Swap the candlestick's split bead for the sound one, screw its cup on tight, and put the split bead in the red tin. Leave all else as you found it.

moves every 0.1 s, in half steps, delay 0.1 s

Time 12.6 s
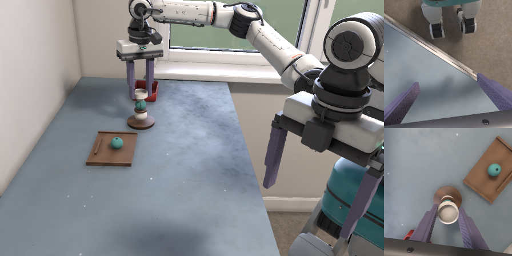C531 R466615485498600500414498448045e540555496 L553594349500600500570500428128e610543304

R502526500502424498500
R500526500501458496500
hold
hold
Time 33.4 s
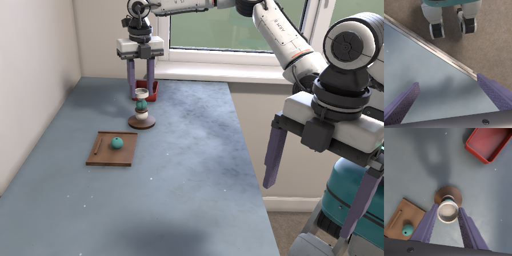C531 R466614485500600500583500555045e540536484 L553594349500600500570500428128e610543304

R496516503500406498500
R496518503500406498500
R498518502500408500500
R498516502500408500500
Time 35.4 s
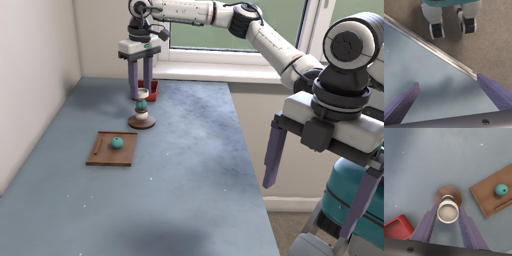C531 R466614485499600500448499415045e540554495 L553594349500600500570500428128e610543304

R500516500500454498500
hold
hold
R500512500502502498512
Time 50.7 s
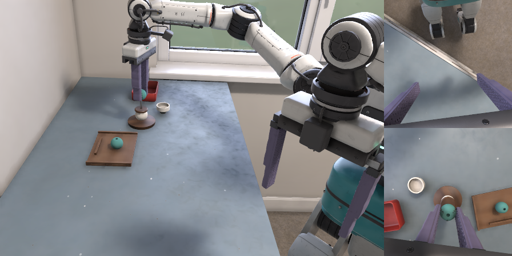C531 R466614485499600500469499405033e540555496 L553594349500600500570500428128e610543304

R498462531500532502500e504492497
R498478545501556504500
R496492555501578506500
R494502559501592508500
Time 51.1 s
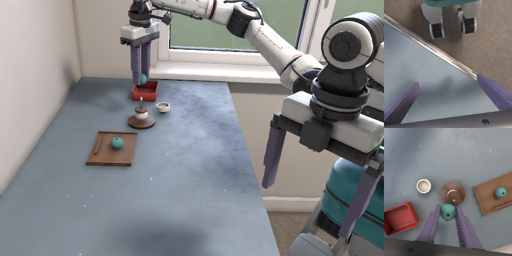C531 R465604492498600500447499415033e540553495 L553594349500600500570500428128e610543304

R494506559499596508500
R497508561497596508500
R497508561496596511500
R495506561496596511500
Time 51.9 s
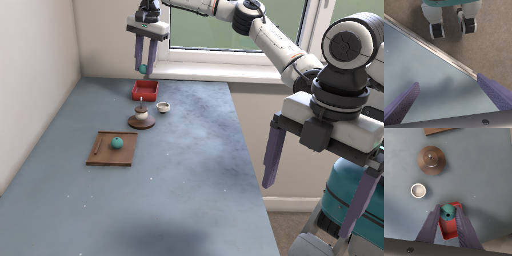C531 R463607517488599503407488536033e543552496 L553594349500600500570500428128e610543304

R497508561490594512500
R494512557488594514500
R496518553486594514500
R497526547486590512500
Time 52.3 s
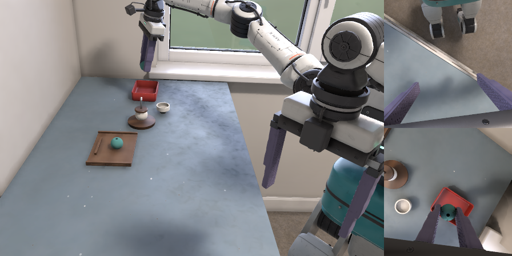C531 R462609532482598506466488593033e541554496 L553594349500600500570500428128e610543304

R496536539486582512500
R496540529489562510500
R498540516495534505500
R499536508498514502500
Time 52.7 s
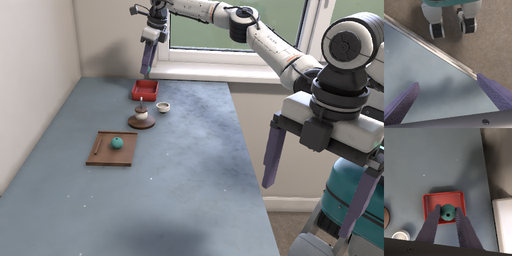C531 R461617541477597507526499597033e541558497 L553594349500600500570500428128e610543304

R501526504
R500514502
R500506500
hold
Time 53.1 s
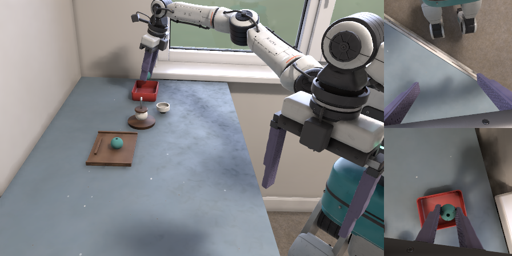C531 R461623542477597507532500595033e541560498 L553594349500600500570500428128e610543304

hold
hold
R501508490e507504507
R499518482
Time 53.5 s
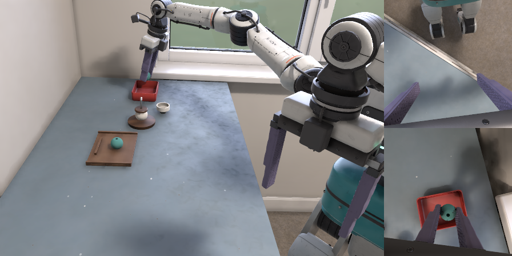C531 R461623542477597508532500595033e541560498 L553594349500600500570500428128e610543304

R498534484
R499546490
R499544496
R500534498
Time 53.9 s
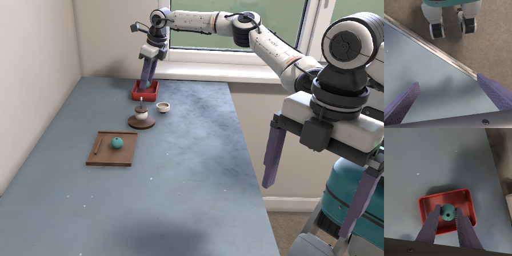C531 R461632539477597508532500595033e544562500 L553594349500600500570500428128e610543304

R500520498
R500510500
R500504502
hold
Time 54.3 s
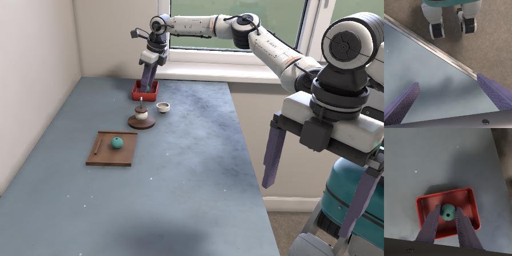C531 R461636539477597507532500595033e544563500 L553594349500600500570500428128e610543304

hold
hold
R500500500500500498511
hold
R500500500500500500500
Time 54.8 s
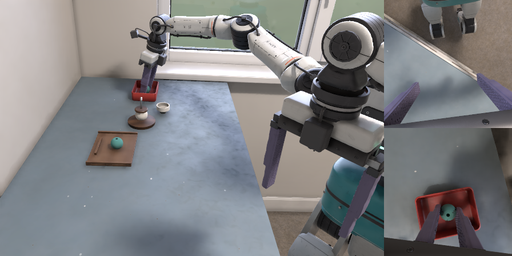C531 R461636539478597507532500595033e543563500 L553594349500600500570500428128e610543304

hold
R502494500
R500484498
R502466500
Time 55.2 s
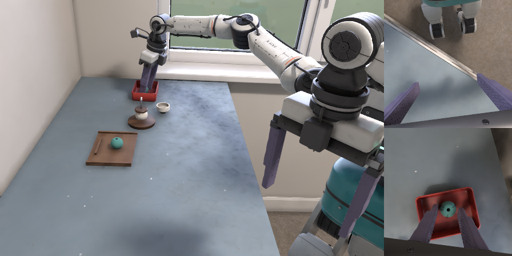C531 R461635539477597507532500595044e543563500 L553594349500600500570500428128e610543304

R504446499
R502432500
R502428500500498500500
R503426495504484497500
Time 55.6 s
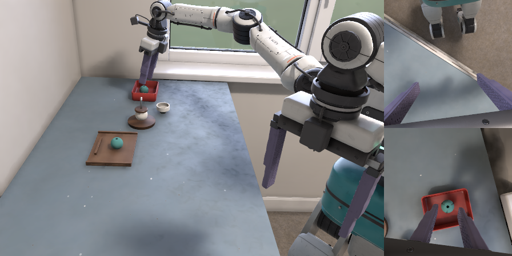C531 R462622539477597508532500595044e544559499 L553594349500600500570500428128e610543304

R502426488507462495500
R499436468511438490500
R495456440514420488500
R494476416516412488500
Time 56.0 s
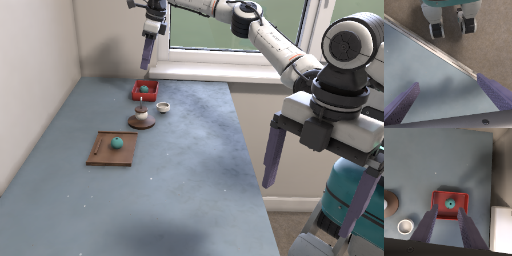C531 R462607533480598507496492600044e542554496 L553594349500600500570500428128e610543304

R492490404514410488500e514488502
R492498400512410488500
R490502400510410488500
R492502400508410489500
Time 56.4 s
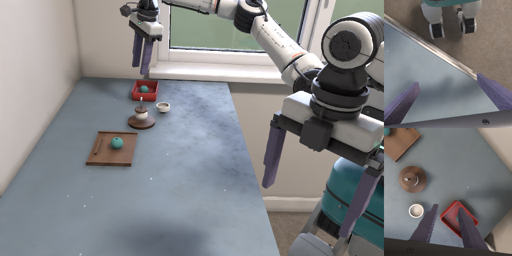C531 R460605512485599506432485572044e544550496 L553594349500600500570500428128e610543304

R491502398508408489500
R491502398508408489500
R491502398507408491500
R492502400505408491500
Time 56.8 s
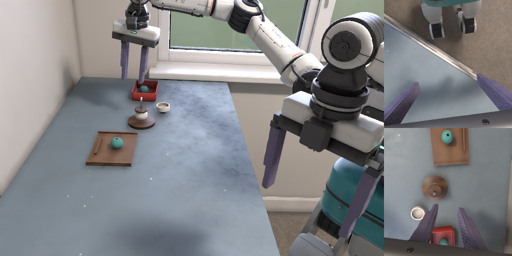C531 R458605489489599505401489508044e540550493 L553594349500600500570500428128e610543304

R490500400505410491500
R490500400503410490500
R492500400503408490500
R492504400501408492500
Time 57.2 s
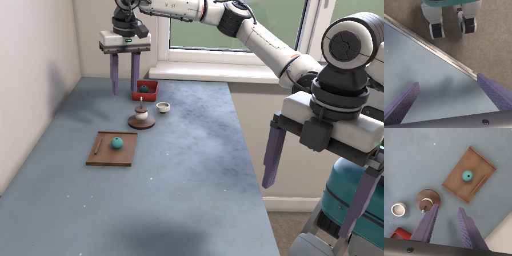C531 R456605467494600503419497441044e532552488 L553594349500600500570500428128e610543304

R490510402499408494500
R490528421497418494500
R494552446497436494500
R496564472498458498500
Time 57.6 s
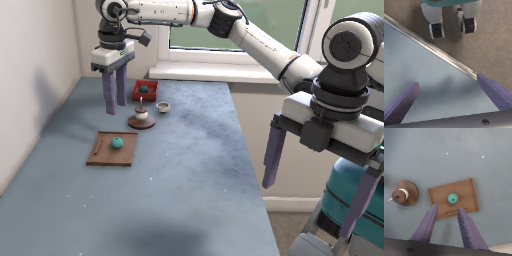C531 R455610448499600501472501404044e524550479 L553594349500600500570500428128e610543304

R499562490498482500500
R500548498
R500530498498500500500
R500516500
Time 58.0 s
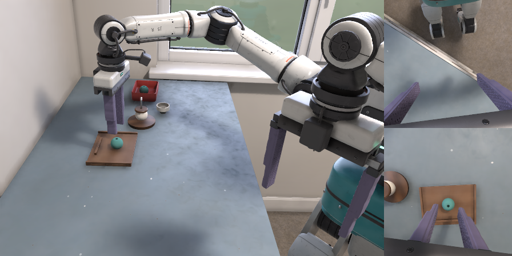C531 R455621446500600501485501401044e522555479 L553594349500600500570500428128e610543304

hold
hold
hold
R498510500500500500511
R498522500
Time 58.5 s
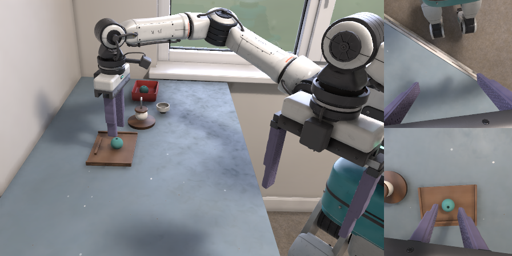C531 R455623446500600500485500401044e522556480 L553594349500600500570500428128e610543304

R498534500
R500540500
R500538500
R500534500
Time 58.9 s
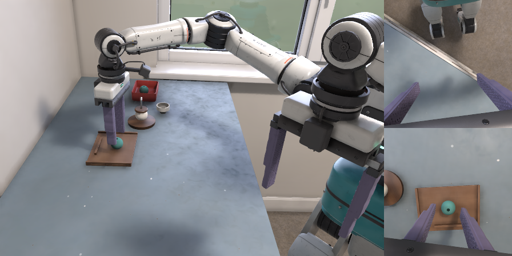C531 R454630446500600500485500401055e521559480 L553594349500600500570500428128e610543304

R500524500
R500514500
hold
R500502500
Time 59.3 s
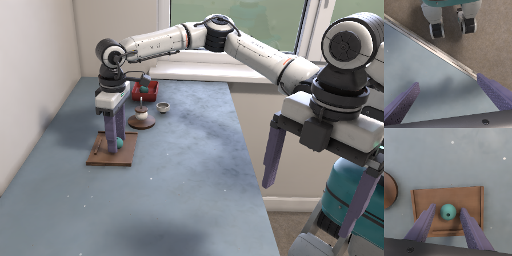C531 R454636446500600500485500401055e521561480 L553594349500600500570500428128e610543304

hold
hold
R500500500500500500460
R500500500500500500460
R500500500500500500460
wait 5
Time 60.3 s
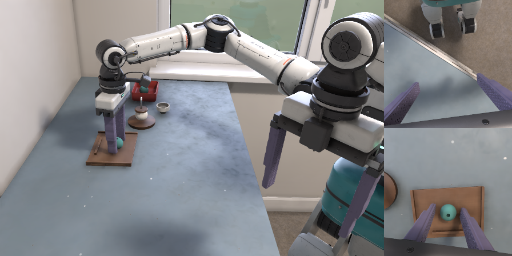C531 R454636446500600500485500401051e521561480 L553594349500600500570500428128e610543304

R500500500500500500460
hold
R500498500
R500486500
R500470500
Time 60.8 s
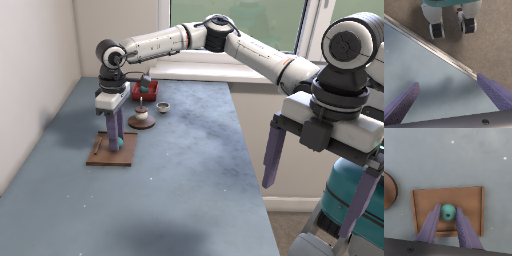C531 R454636446500600500485500401033e521561480 L553594349500600500570500428128e610543304

R500448498
R500428500500502500500
R500416502500506500500
R503412506500510500500
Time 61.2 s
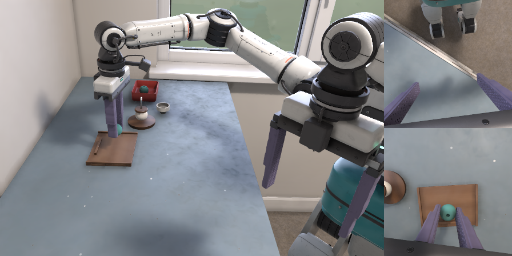C531 R454622446499600500484500401033e522557480 L553594349500600500570500428128e610543304

R507416523500510500500
R513426549500510498500
R521452574500510498500
R527476591502510500500e533518546
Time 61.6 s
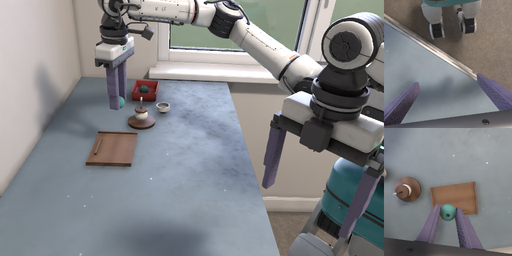C531 R456605453499600499476499403033e525551480 L553594349500600500570500428128e610543304

R531492601502510500500e537512545
R531502603502510498500e542506540
R530512597504510497500
R527520585504506497500
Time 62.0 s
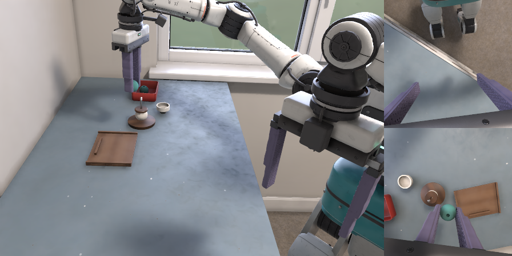C531 R463603475499600499469498405033e533554490 L553594349500600500570500428128e610543304

R518532554
R507540523502502500500
R501532506
R500518500
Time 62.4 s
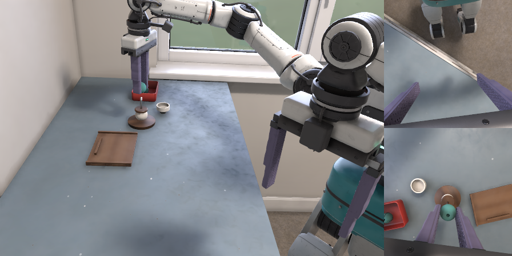C531 R466611485500600500466500406033e539555495 L553594349500600500570500428128e610543304

hold
R500502500
hold
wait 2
R500504502
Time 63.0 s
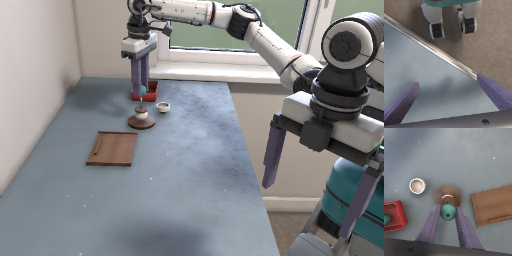C531 R466612485500600500466500406033e540555495 L553594349500600500570500428128e610543304

R498508502
R498510500
R500512500
R502512500
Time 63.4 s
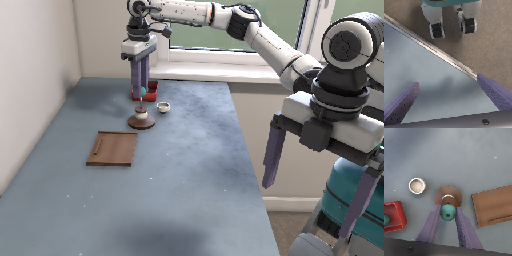C531 R466614485500600500466500406033e539556496 L553594349500600500570500428128e610543304

R500510500
R500510500
R500512500
R500512500
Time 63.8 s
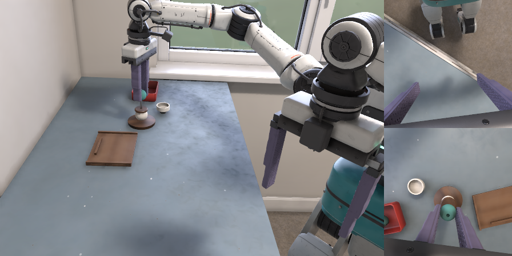C531 R466616485500600500466500406033e540556496 L553594349500600500570500428128e610543304

R500512500
R500518500
R500502500
hold
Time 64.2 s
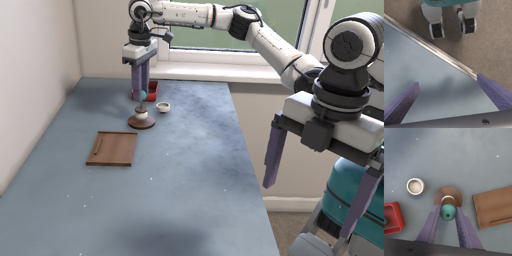C531 R466617485499600500466500406033e540556496 L553594349500600500570500428128e610543304

hold
R500498500
hold
hold
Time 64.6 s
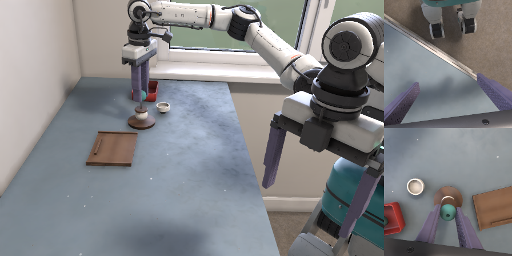C531 R466617485500600500466500406033e540556496 L553594349500600500570500428128e610543304

hold
R498502502
hold
R498502500
R500500498
hold
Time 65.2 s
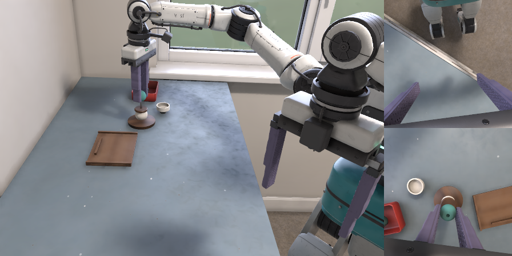C531 R466617485500600500466500406033e540556496 L553594349500600500570500428128e610543304

R502500498
hold
R502500500
R502500502
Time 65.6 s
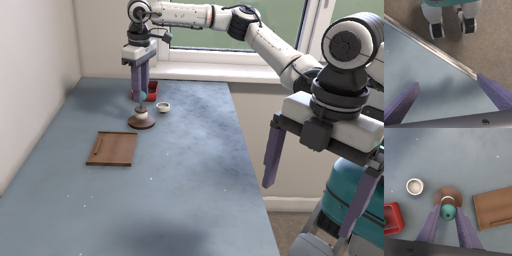C531 R466617485500600500466500406033e540556496 L553594349500600500570500428128e610543304

R501500504
hold
R498500502
hold
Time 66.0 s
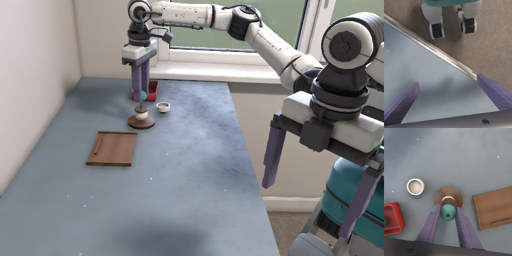C531 R466617485500600500466500406033e540556496 L553594349500600500570500428128e610543304

R498504500
R500508498
R500510498
R500510500
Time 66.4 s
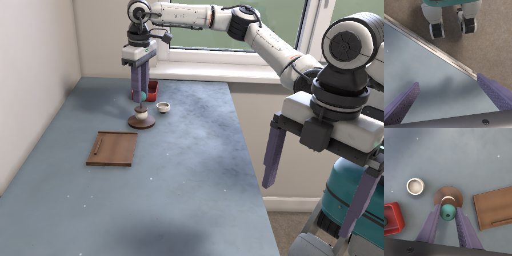C531 R466618485500600500466500406033e540556496 L553594349500600500570500428128e610543304

R500510500
R500512500
R500512500
R500510500
